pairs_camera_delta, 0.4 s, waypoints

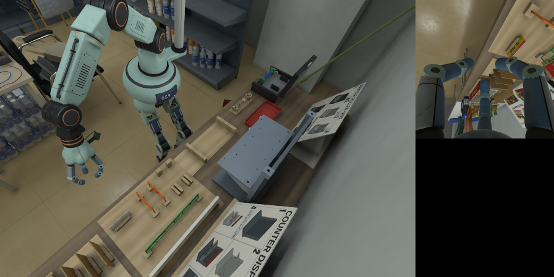R -431 132 749, -5 80 60, 68 47 -57, 40, tips 0 -28 147, 24 14 146, -24 14 147. Base. Camera 898, 5 -57 -82

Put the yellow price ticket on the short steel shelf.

position x=-45 y=+50 z=+51 rotation rx=-2.8 ry=-8.6 rz=+1.1 grip=-1 thumb thumb_x=+0 thumb_y=+0 thumb_z=+0 index index_x=+0 index_y=+0 index_z=+0 middle middle_x=+0 middle_y=+0 middle_z=+0 | base forward=+0 left=+0 turn_left=+0.0
